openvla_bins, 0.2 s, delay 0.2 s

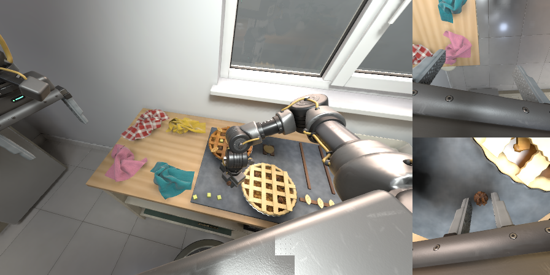R 111 210 735, 0 64 77, 60 62 -52, 32. L -337 -7 349, 0 64 77, -49 67 -56, 110. Base. Head -16 50. Camera 733, 0 -64 -77

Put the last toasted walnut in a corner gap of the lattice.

128 129 129 128 128 128 75 128 128 128 128 128 128 255 128 128 128 128 128
